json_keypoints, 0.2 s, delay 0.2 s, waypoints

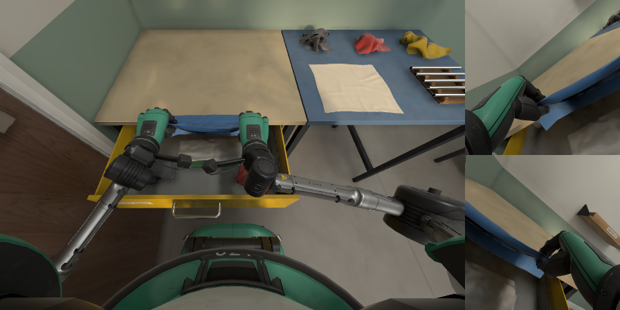R 463 -35 814, 58 1 -81, 81 1 58, 1, tips 16 41 123, 21 55 125, 4 58 125, -13 51 122, -28 53 109. L 473 186 817, 58 -1 -81, -81 0 -58, 0, tips 15 -38 125, 21 -52 126, 4 -49 126, -13 -47 122, -28 -49 109. Base. Head 0 50. Camera 163 0 1201, 47 0 -88, 0 -100 0
{"right": {"points": [393.5, -36.2, 911.2, 454.9, -34.6, 807.6, 471.8, -34.5, 819.7], "thumb": [15.9, 40.5, 123.3], "index": [20.9, 55.0, 125.0], "middle": [4.0, 57.6, 125.0], "ring": [-12.5, 51.4, 122.0], "little": [-27.8, 53.2, 109.4]}, "left": {"points": [402.6, 187.1, 914.5, 464.5, 186.2, 811.2, 480.7, 186.3, 822.9], "thumb": [15.1, -37.6, 125.3], "index": [20.8, -51.8, 126.1], "middle": [4.2, -49.2, 125.9], "ring": [-12.6, -47.1, 121.6], "little": [-27.9, -49.3, 109.3]}, "base": [0.0, 0.0, 0.000], "head": [0.001, 0.872]}

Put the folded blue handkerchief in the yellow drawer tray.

{"right": {"points": [393.1, -35.4, 911.4, 451.2, -33.8, 805.9, 468.5, -33.7, 817.5], "thumb": [16.0, 42.4, 122.6], "index": [20.7, 53.4, 124.5], "middle": [4.0, 59.1, 125.0], "ring": [-12.5, 51.3, 122.0], "little": [-27.8, 54.1, 109.4]}, "left": {"points": [402.8, 187.5, 914.5, 460.9, 186.7, 809.0, 477.6, 186.7, 820.2], "thumb": [15.8, -48.2, 122.1], "index": [20.4, -45.7, 124.0], "middle": [3.9, -46.1, 124.0], "ring": [-12.6, -47.3, 121.6], "little": [-28.0, -49.7, 109.3]}, "base": [0.4, 0.0, 0.000]}
